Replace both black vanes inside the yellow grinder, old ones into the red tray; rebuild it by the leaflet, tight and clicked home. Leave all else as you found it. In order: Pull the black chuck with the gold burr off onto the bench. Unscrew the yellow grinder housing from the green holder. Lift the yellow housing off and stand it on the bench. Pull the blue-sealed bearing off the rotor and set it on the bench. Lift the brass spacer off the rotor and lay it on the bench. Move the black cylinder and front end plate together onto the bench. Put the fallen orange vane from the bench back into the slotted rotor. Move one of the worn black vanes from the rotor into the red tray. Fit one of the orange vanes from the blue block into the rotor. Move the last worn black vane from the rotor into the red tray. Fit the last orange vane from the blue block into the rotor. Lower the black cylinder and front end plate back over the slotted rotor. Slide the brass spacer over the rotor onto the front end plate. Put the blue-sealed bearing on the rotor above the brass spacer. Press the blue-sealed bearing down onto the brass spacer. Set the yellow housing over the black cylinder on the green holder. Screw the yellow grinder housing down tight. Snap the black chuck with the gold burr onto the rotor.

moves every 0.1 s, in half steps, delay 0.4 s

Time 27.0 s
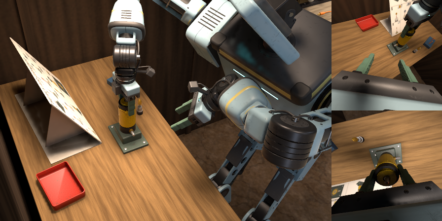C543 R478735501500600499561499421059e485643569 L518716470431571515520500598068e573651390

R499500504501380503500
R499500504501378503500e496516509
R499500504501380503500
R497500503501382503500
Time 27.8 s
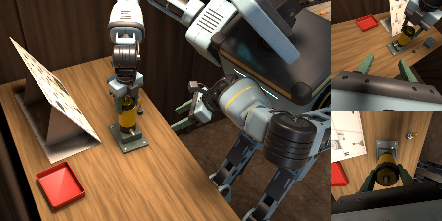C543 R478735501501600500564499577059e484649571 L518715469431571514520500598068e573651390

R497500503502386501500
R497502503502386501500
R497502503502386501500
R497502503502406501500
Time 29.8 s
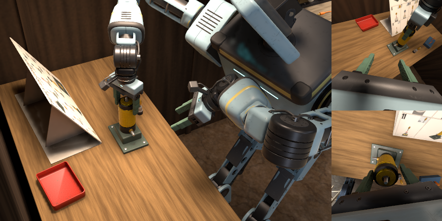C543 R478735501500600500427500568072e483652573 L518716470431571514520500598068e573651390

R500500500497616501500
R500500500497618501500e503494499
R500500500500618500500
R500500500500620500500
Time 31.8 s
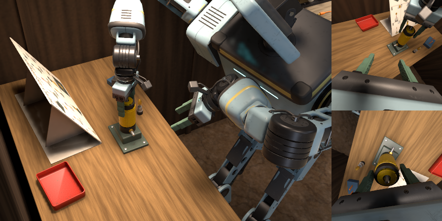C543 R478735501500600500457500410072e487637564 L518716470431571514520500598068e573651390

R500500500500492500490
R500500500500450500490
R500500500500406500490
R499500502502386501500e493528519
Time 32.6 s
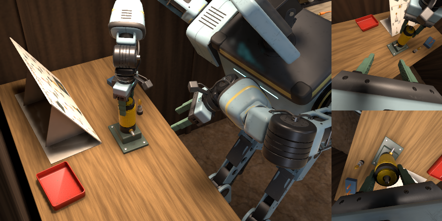C543 R478735501500600500481500402059e486638566 L518716470431571515520500598068e573651390

R499500504504380501500
R499500504504380501500
R499500504504378501500
R499500504503380503500
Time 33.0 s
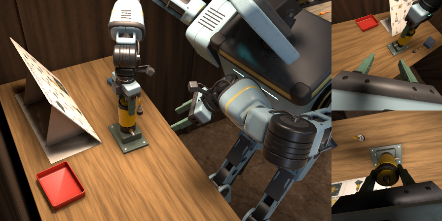C543 R478735501500600499565499424059e485643569 L518716470431571515520500598068e573651390

R499500504501380503500
R498502506501380503500e496518509
R496502505501380503500
R496502505501382503500
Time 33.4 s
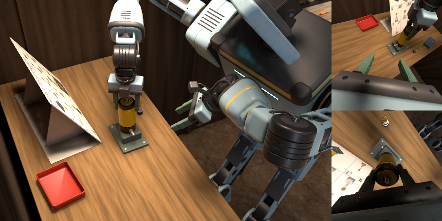C543 R478735501501600499600499503059e484646570 L518716469431571515520500598068e573651390

R497502503501384503500
R497502503501386503500
R497502503502386501500
R497502503502386501500e497514507
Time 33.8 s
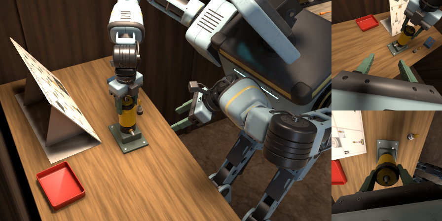C543 R478735501501600500560500580059e484649572 L518715469431571515520500598068e573651390

R497502503502384501500
R497502503502384501500
R497502503502386501500
R497502503502416501500
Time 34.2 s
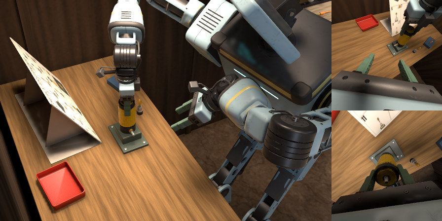C543 R478735501500600500478500598059e483650573 L518716470431571515520500598068e573651390

R497502503501462503500
hold
hold
R497502501501500503513
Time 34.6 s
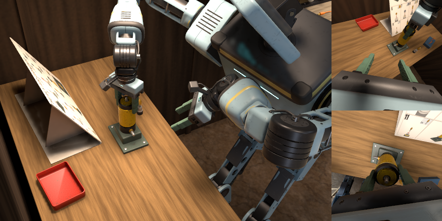C543 R478735501501600499412501547059e483653574 L518716470431571515520500598068e573651390

hold
hold
hold
R500500500500512500500
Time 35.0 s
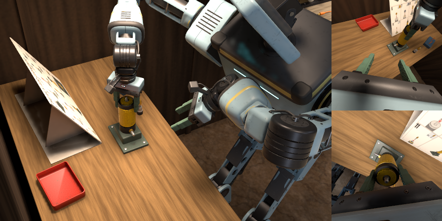C543 R478735501501600499405501532059e483653574 L518716470431571515520500598068e573651390

R500500500500552500500
R500500500500592500500e500498500
R500500500500610500500
R500500500498616499500
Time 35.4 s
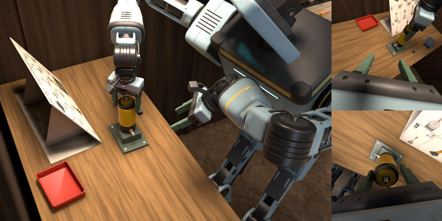C543 R478735501500600500405500532072e483653574 L518716470431571515520500598068e573651390

R498498499497616501500
R500500500500614500500
R500500500500614500500
R500500500498614499500e503494499
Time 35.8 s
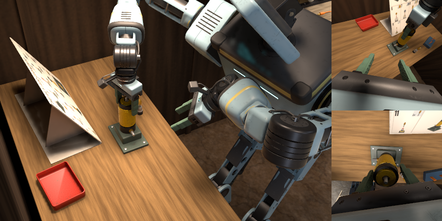C543 R478735501500600500438500578072e483652573 L518716470431571515520500598068e573651390

R502500501498616499500
R500500500499618502500
R500500500499618502500e501492492
R501500498498620499500
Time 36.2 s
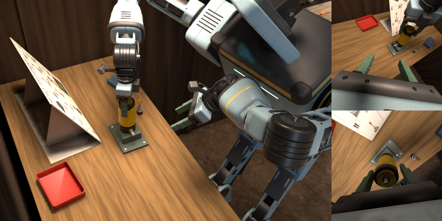C543 R478735501500600500519500598072e484650572 L518716470431571514520500598068e573651390

R500500500498620499500
R500500500500620500500
R500500500500620500500
R500500500499620502500e502488494
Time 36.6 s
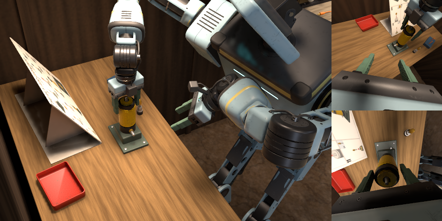C543 R478735501500600500587500548072e484648571 L518715470431571514520500598068e573651390

R500500500499620502500
R500500500498620499500
R500500500498622499500
R501500498500620500500
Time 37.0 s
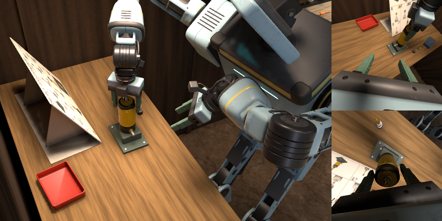C543 R478735501500600500592500462072e485644569 L518716470431571514520500598068e573651390

R500500500500620500500
R500500500499618502460
R502500501500584500460
R500500500500536500460
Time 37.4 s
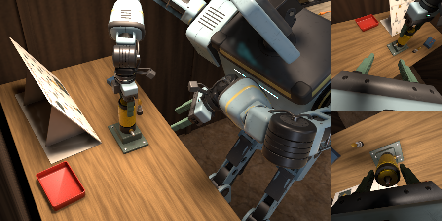C543 R478735501500600500527500404072e485641568 L518716470431571514520500598068e573651390

R500500500500508500490
R500500500500498500490
R500500500500464500490
R499500502500416500500
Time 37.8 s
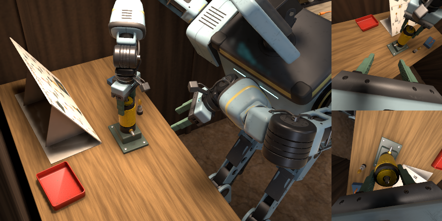C543 R478735501500600500450500413059e487637564 L518716470431571514520500598068e573651390

R499500502500388500500
R499500502502380501500e493528519
R501500503502378501500
R501500503503380499500
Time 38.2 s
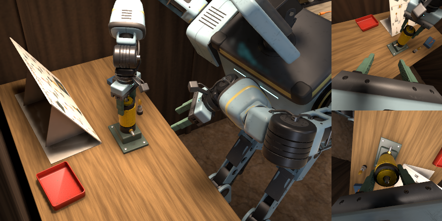C543 R478735501500600500456500410059e487637565 L518716470431571515520500598068e573651390

R501500503503380499500
R499500504504380501500
R499500504504380501500
R499500504504380501500
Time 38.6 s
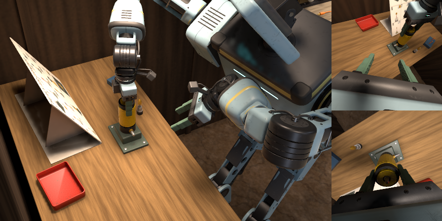C543 R478735501500600499540499409059e485642569 L518716470431571515520500598068e573651390

R499500504501380503500
R499500504501380503500
R499502504501380503500e497516507
R498502506501380503500
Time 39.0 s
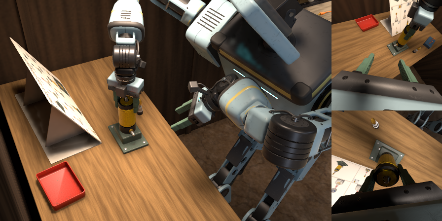C543 R478735501501600499597499475059e484646570 L518716469431571515520500598068e573651390

R496502505501382503500
R497502503501382503500
R497502503501384503500
R497502503502386501500
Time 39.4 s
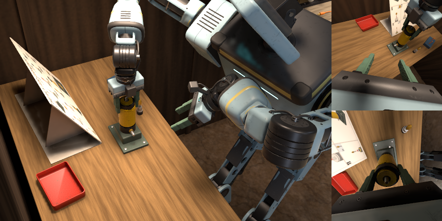C543 R478735501501600500580499560059e484648571 L518716470431571515520500598068e573651390

R497500503502386501500e497514507
R497498503502384501500
R497496503502386501500
R497492503502386501500
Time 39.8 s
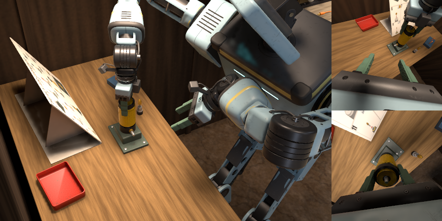C543 R478735501500600500505500600059e483650572 L518716470431571515520500598068e573651390

R497492503502402501500
R497492501502446501500
hold
hold
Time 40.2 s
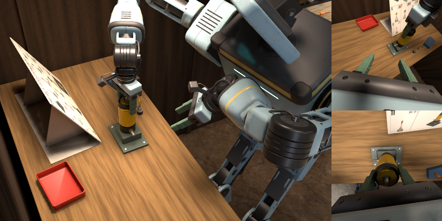C543 R478735501500600499429501570059e483653574 L518716470431571515520500598068e573651390

R499480502
R499460502
R499438502
R500422500
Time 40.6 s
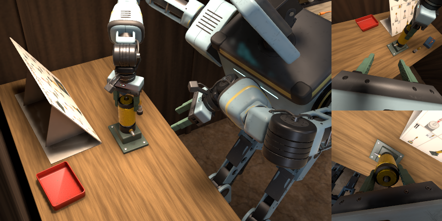C543 R478734501501600500405501531059e483653574 L518716470431571514520500598068e573651390

R500410500e515482512
R502406501
R502418501500500500500
R500438500
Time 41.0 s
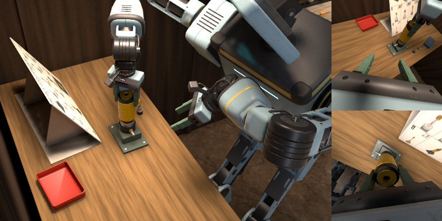C543 R478727501500600500405500532059e485651576 L518716470431571515520500598068e573651390

R500468500
R500490500
hold
hold
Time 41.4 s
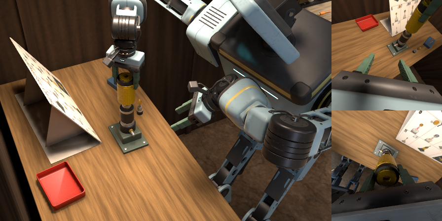C543 R478708501500600500405500532059e488646578 L518716470431571515520500598068e573651390

R494494510500522500500
R486490525500546500500
R477500543500562500500
R468518556500570500500
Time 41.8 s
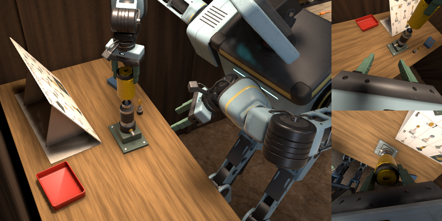C543 R478704501500600500405500532059e489645578 L518716470431571514520500598068e573651390

R466536560500570500500
R468548556500568500500
R472560551500562500500
R474568546500554500500
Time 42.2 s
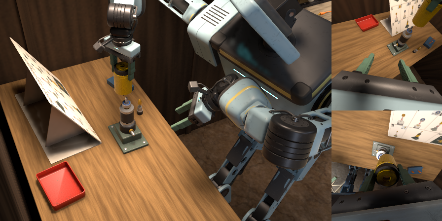C543 R474704508500600500422500563059e490647582 L518716470431571515520500598068e573651390

R479578539500548500500
R481584531500542500500
R488590521502536501500
R492594514502528501500
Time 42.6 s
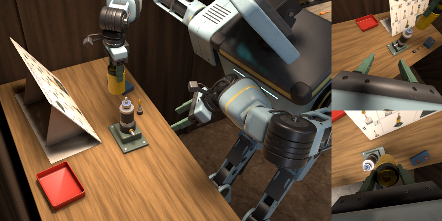C543 R467715520500600500461500592059e493661592 L518716470431571515520500598068e573651390

R495594509499518502500
R496590505499510502500
R499570502500504500500
R501550498e485486488
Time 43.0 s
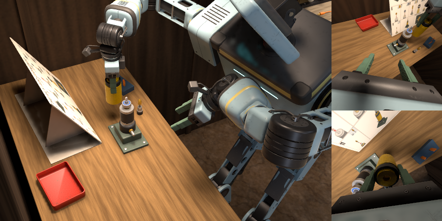C543 R463734526500600501490500600059e494674596 L518716470431571514520500598068e573651390

R499532497
R500520500
R500508500
hold
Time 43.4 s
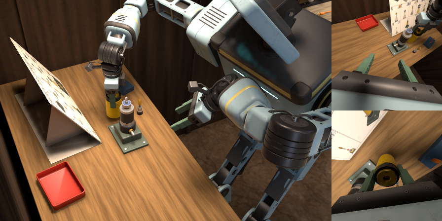C543 R463752527500600500497500600059e493674595 L518716470431571514520500598068e573651390

hold
R503506499500500500514
hold
R500502500
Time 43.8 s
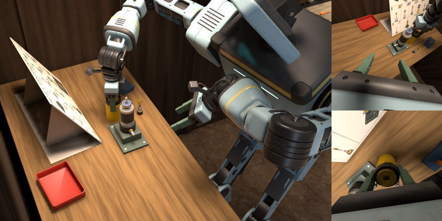C543 R463755527500600500497500600059e492673593 L518716470431571514520500598068e573651390

hold
R500494500 L497502503500502500500
R500476500 L482512512503508508500
R500452500 L466524528508516514500
